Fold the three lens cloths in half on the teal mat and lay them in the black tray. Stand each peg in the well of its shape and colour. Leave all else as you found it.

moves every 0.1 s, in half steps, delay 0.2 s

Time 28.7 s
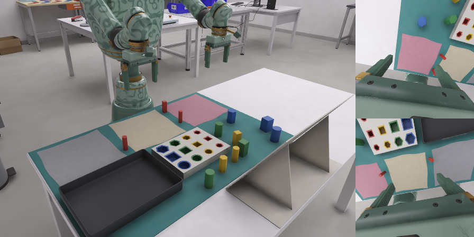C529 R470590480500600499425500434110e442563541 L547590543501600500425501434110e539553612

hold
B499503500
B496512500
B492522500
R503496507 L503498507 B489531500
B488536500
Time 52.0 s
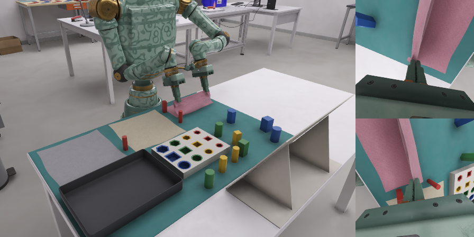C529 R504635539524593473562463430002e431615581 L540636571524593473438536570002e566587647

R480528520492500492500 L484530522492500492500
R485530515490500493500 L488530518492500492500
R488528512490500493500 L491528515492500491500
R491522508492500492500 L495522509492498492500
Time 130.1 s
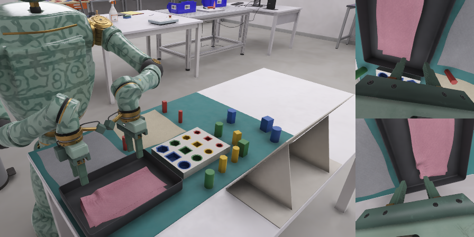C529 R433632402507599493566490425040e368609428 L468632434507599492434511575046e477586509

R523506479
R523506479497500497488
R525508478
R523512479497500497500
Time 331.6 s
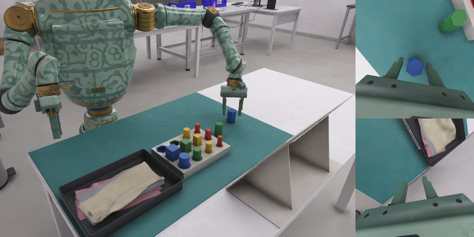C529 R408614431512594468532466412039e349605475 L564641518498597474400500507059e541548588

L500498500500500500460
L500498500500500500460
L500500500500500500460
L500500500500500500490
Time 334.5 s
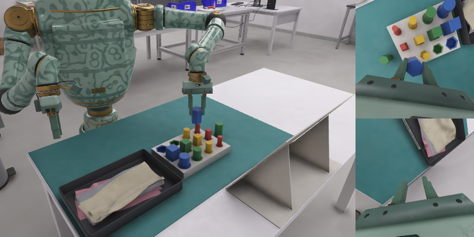C529 R408614431512594468532466412039e349605475 L520621480503597474400500490036e544548559

L427498438500494500500e472496407
L428504440498494501500
L431512443498494501500
L442530453
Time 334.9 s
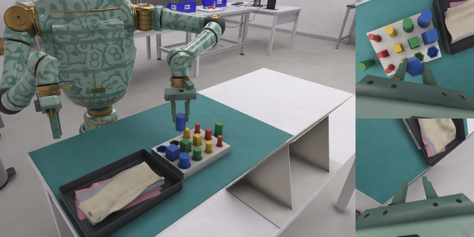C529 R408614431512594468532466412039e349605475 L504621466504597475401500486036e540549539

L459546466500496500500
L476544480
L485532491
L495516498
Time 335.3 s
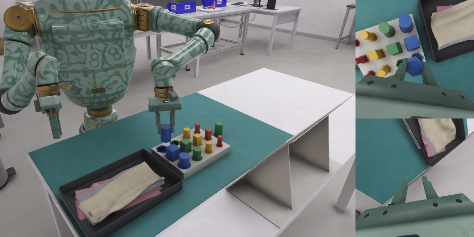C529 R408614431512594468532466412039e349605475 L492627456505597475402500482036e532552524

hold
hold
hold
hold
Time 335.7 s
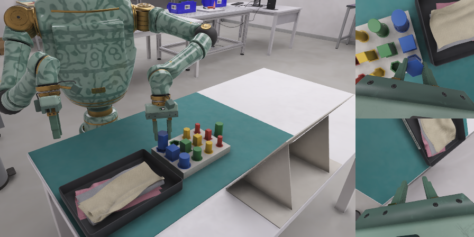C529 R408614431512594468532466412039e349605475 L490632454505597475402500481036e530555522

hold
hold
hold
L499498503
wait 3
L499502503
L497506503
L496508502
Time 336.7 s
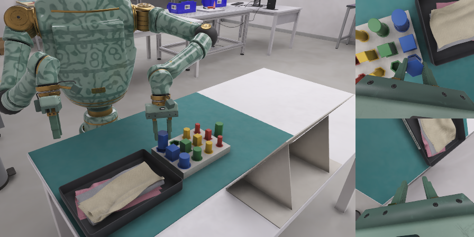C529 R408614431512594468532466412039e349605475 L490632455505597475402500481036e530555522

L498508501
L499508503
L499508503
L500506500
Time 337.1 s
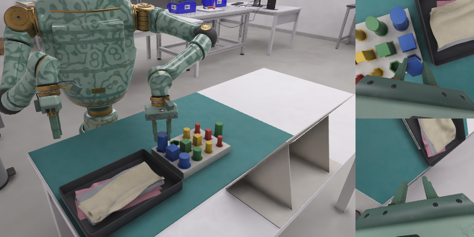C529 R408614431512594468532466412039e349605475 L490633455505597475402500481036e530556522

L500504500
hold
hold
L499508503
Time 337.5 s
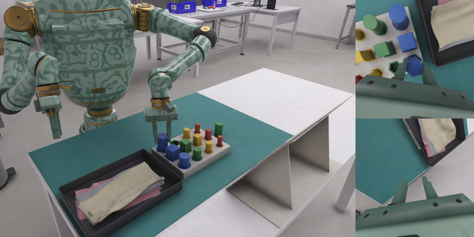C529 R408614431512594468532466412039e349605475 L490635455505597475402500481036e530557522

L499514503
L499518503
L499516503
L499512503
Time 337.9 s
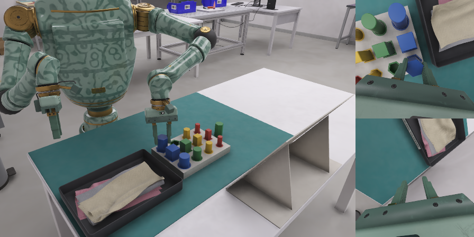C529 R408614431512594468532466412039e349606475 L490636455505596474402500481036e530558522

L499506503
L499502503
hold
hold
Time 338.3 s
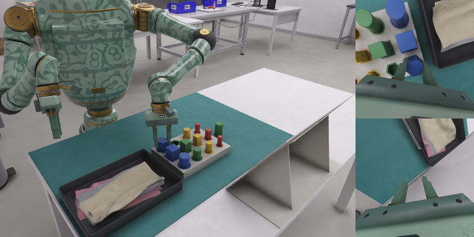C529 R408614431512594468532466412039e349605475 L490639455505596474402500481036e529560522

L499500503500500500512
hold
hold
hold
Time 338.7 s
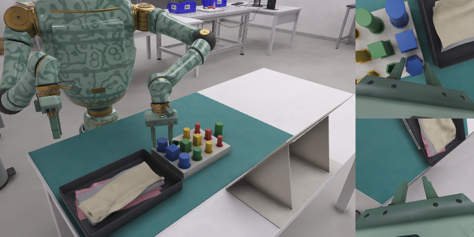C529 R408614431512594468532466412039e349605475 L490639455505596474402500481048e529560522

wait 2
L500490500
L500478500
L500466500
L499458503
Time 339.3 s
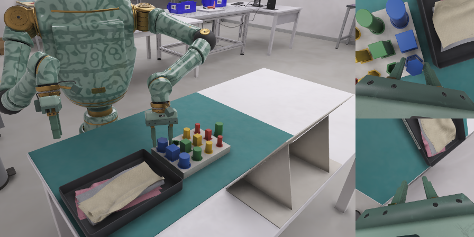C529 R408614431512594468532466412039e349606475 L490638455505596474402500481048e529559522

L504458505
L515462509502496499500
L539474524502490499500
L565484539500486500503e532482554
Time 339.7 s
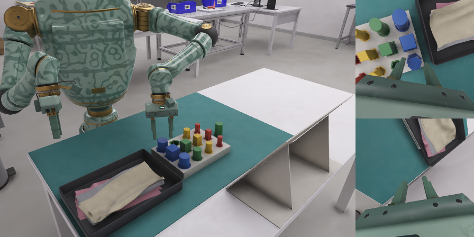C529 R408614431512594468532466412039e349605475 L491630456505596474402500481048e531555523

L581494550500484500500e537486569
L583500551500482500500e533490571
L583502551500480500500
L583502549500480500500
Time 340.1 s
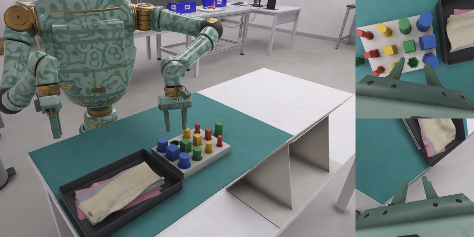C529 R408614432512594468532466412039e349605475 L505627464508597475404500471051e537551533

L582502552500482500500
L582502552500482500500
L583502551502482499500
L583504549502482499500
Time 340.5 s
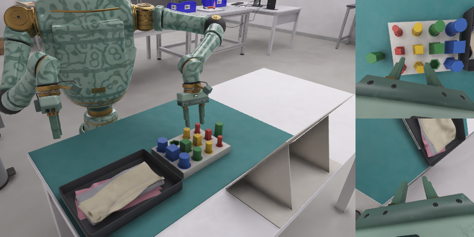C529 R408614431512594468532466412039e349605475 L522628475511596476409500458051e542551549

L581506550500482500500
L577506547500484500500
L560504537500488500500
L542504525500492500500
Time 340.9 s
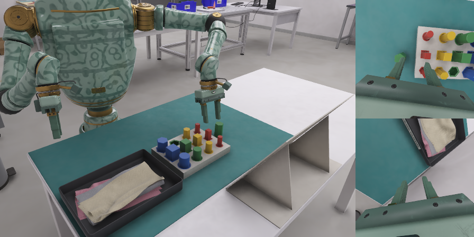C529 R408614431512594468532466412039e349605475 L540629485514597478416500446051e544550562

L521502513
L507500506
hold
hold
